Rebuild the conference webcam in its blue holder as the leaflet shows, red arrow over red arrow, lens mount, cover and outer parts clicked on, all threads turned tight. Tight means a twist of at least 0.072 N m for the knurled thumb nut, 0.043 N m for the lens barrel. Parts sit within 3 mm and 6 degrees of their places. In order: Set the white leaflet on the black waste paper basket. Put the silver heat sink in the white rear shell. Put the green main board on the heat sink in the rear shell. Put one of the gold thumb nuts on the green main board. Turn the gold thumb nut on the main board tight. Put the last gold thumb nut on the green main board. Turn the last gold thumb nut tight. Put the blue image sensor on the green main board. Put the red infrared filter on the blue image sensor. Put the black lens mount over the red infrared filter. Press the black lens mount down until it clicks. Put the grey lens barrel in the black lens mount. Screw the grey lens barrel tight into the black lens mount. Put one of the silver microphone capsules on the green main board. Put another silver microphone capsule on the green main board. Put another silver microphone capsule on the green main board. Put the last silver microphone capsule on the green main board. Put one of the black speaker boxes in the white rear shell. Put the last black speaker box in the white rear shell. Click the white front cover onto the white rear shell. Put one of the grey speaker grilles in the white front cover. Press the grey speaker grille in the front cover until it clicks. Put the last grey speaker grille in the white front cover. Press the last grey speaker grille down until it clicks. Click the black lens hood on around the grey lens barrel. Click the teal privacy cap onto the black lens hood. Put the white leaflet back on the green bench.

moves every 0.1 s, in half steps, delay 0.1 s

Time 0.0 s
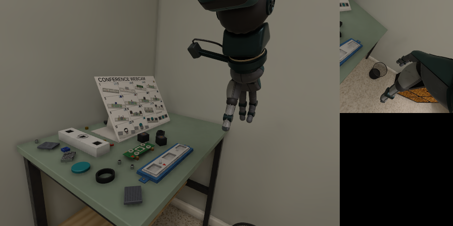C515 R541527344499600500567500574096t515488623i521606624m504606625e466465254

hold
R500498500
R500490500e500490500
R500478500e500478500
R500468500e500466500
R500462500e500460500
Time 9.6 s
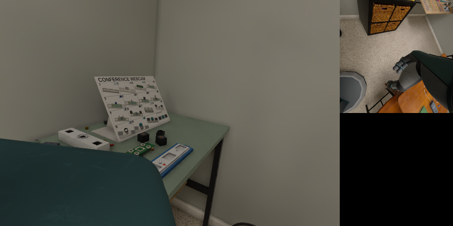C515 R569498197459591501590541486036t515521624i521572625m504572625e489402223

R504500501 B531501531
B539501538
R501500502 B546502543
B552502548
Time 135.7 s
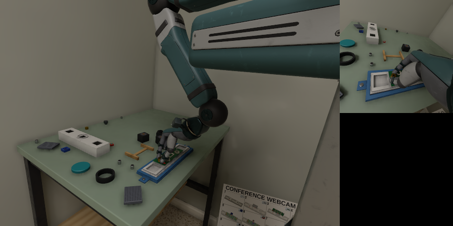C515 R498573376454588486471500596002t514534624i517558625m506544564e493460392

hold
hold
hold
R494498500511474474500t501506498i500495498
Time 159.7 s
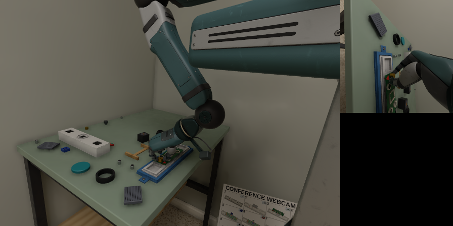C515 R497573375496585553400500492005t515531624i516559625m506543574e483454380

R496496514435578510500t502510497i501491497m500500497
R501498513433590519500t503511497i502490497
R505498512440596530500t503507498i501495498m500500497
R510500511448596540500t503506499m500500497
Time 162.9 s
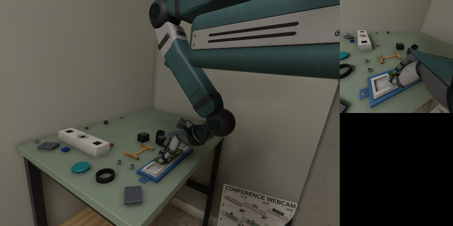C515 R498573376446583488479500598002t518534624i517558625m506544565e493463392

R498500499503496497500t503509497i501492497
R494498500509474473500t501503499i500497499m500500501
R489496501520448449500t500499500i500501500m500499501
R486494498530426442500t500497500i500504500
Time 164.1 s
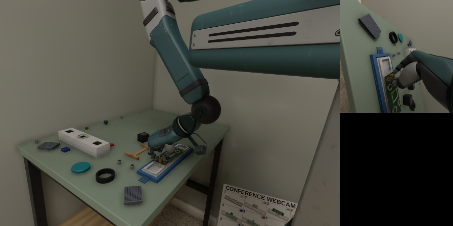C515 R497573375500589546400500499005t516532624i516560625m507543572e484451380

R496498509458544501500t500505498i501494498m500500498
R496496515437574510500t502510497i502490496m500500497
R498496514433590519500t501511497m500500497
R503498513438596529500t501510498i501493498m500500497
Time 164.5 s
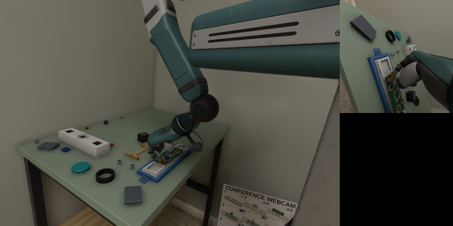C515 R497573376505597522405498530003t515533624i516558624m507544572e487444384

R508500510445596537500t502508498i501494498m500500497
R511502507452594547500t503509498i501493498m500500497
R515504506458590555500t502507498i501494498
R514504504471572556500t500502499i500498499m500500501
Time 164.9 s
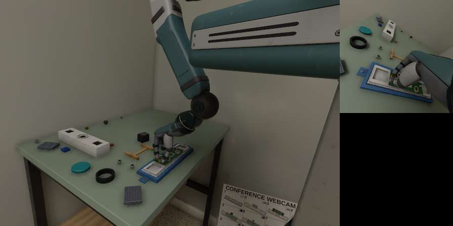C515 R497573376482598489441499581003t514533624i516558625m507544569e490447390

R510504501484548545500t500499500i500501500m500500502
R502500501501502502500t500497500i500502500
R493498502517458461500t500498500
R487496501532428442500
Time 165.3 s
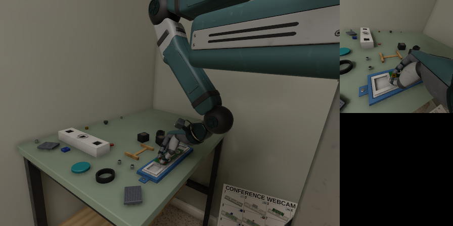C515 R498573376455588487470499596005t514532624i516560625m507544570e492458392

R486496496540412442500
R490496491546404450500
R495498488554402460500t492502499
R499500489562404471500t489502500
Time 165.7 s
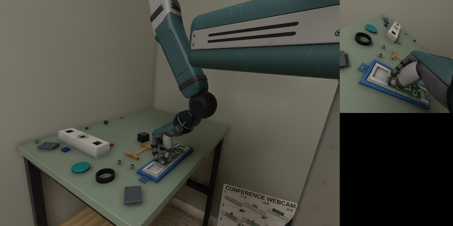C515 R497573376498600500421498561008t524529624i516560625m507544570e489444387

R501502488567408481500t486502501i499498501m500499504
R503504490563424490500t484499502
R503506497548448498500t483497503
R499504502504496501500t496500500i500498499
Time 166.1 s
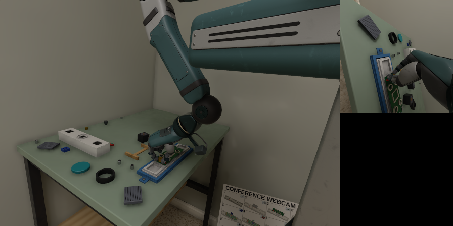C515 R497573375500589546400499501002t520534624i516560626m507543573e484451380

R494498507460542502500t502507498i501494498m500500498
R494496513438572508500t503504498i501496498m500500497
R498498514433588517500t505508497i501495498m500500497
R503500511439594527500t505513496i501492497m500500497
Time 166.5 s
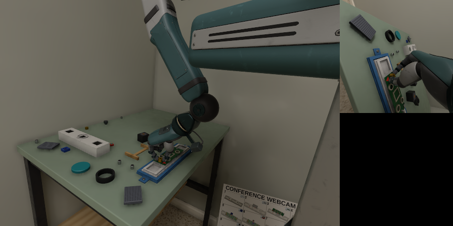C515 R497573376505597522405498531003t515532624i516558625m507543572e487443385

R508500510445596537500t505512496i501493498m500500497
R511502507452596549500t504513496i501492497m500500497
R513502506460590558500t504513496i501491497m500500497
R514504504471572556500m500500497
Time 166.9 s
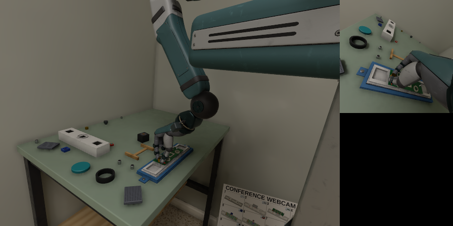C515 R497573376482598489441499581002t517534624i516558625m507543569e490447390

R512504501481552549500t504512496m500500497
R508504500490528528500
Rm500500497
R500500500501502502500t503511497i501492498m500501498
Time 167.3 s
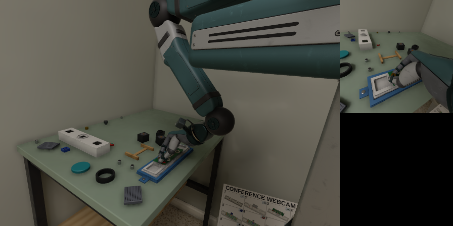C515 R498573376446584488479500598002t519534624i516558625m507544565e493463392

Rt503512496i501491497
R500500500500500500500m500501499
R498500499502496494500t502509497i501493498
R494498500509474473500t500503499i500498499
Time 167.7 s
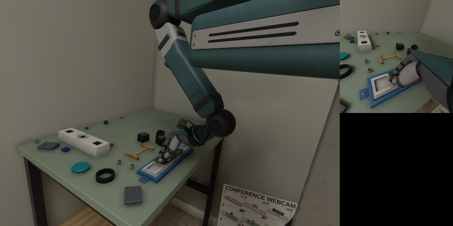C515 R498573376446583488479500598002t519534624i516558625m507545563e493463392

R487496501520448449500t500499500i500501500m500499501
R486496498530426442500t500497500i500504500
R487496494540412442500
R490496491546404450500
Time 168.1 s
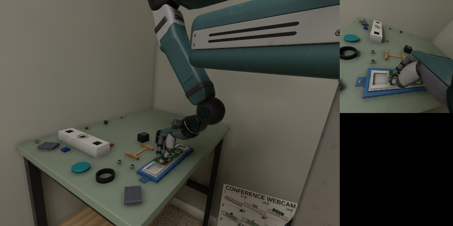C515 R497573376483598490440498580006t520531624i516560625m507544564e490446389

R492498490552404460500
R497500487562404471500t493500500
R502502486567408481500t486502501i500497501m499500510
R503506488562426492500t484499502
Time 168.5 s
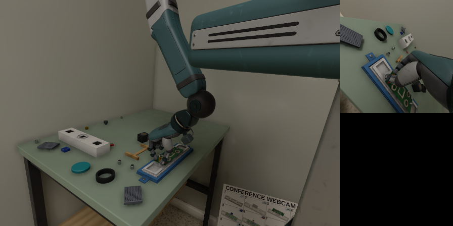C515 R497573375505595530402499520003t532536622i516562625m507544564e485447382

R502506494548450498500t483497503i500496500
R499504504502498501500t493496501
R494500509460544502500t498503499i501494498
R494498513437572510500t501510497i502490497m500500497
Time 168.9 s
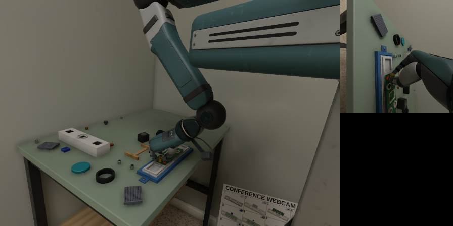C515 R497573375498587549400500496004t517533624i516560626m506544574e483453380

R498498514433588517500t503514495i502489496
R503500513437596527500m500500497
R508500510445596537500t504514495i501489496m500500497
R511502507454596550500t503514496i501490497m500500497
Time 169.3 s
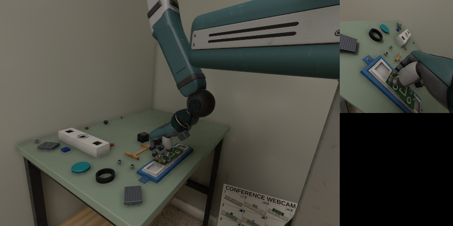C515 R497573376498600499422499563002t517534624i517557625m506544571e489444388

R515504506460590556500t502510497i501492497m500500498
R515504504471572554500t500503499i501497499m500500501
R510504501482546543500t499498500i501500500m500500502
R500500500501502502500t499496500i500503500
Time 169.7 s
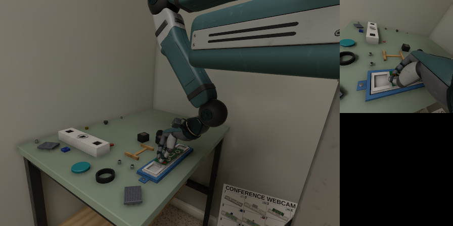C515 R498573376455588486471500596003t518533624i516558625m506544569e493460392

R491496502517458461500
R488496499531428444500
R489496495540412442500
R489496493546406450500
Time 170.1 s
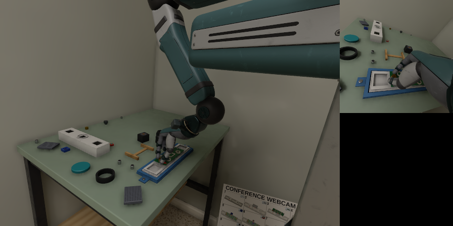C515 R497573376483598490440498580008t519529624i516560625m506544570e490446389

R492498490554404460500t495501500
R499500487562402471500t491501500
R502502486567408481500t486502501i499498500m500499504
R503506490563426490500t484500502
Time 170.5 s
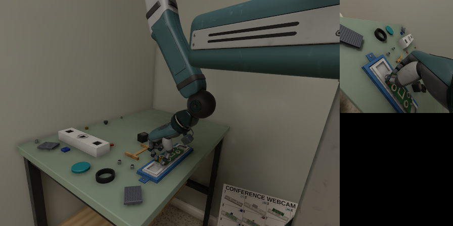C515 R497573375505595530402499520002t532535622i516561625m506544571e485447382

R503506497548450498500t483497503m500500503
R499506502504498501500t493496501
R494500507460542502500t499505498i501495498m500500499
R494496513438574508500t503511496i502490497m500500497
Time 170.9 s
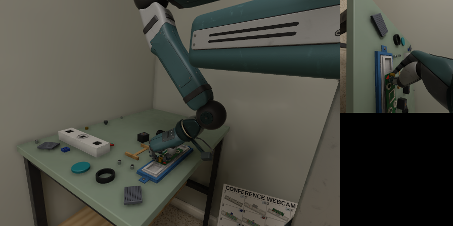C515 R497573375499589546400499500005t515532625i516560625m506544574e484449381

R498498514433590517500t505514495i502490496
R503498513438596529500t505514496i501490497m500500497
R508500510445596537500t505512496m500500497
R511502507452596547500t503513496i501491497m500500497
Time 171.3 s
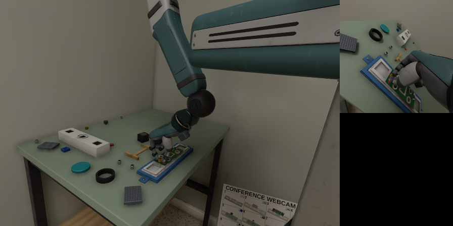C515 R497573376497600499422499563002t518534624i516558625m506544571e489444388

R513504506460590556500m500500497
R514504504471572556500
R512504501483552549500t503512496m500500497
R506502500492528529500
